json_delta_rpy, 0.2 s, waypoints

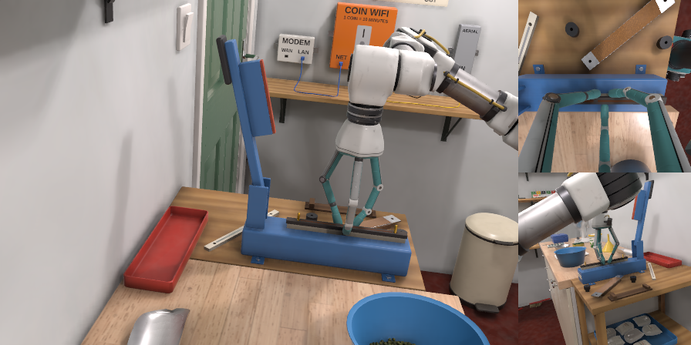R 502 156 74, 0 0 -100, -93 36 0, 19, tips 0 -15 200, 13 7 200, -16 9 199. Camera 439 1080 545, 23 -89 -39, -96 -28 8

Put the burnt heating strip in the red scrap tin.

{"arm": {"position": {"x": 0.0, "y": 0.2, "z": 0.8}, "grip": 0.00, "thumb": {"thumb_x": 0.0, "thumb_y": 5.9, "thumb_z": -2.0}, "index": {"index_x": -7.6, "index_y": -4.4, "index_z": -2.9}, "middle": {"middle_x": 5.7, "middle_y": -3.7, "middle_z": -2.1}}}
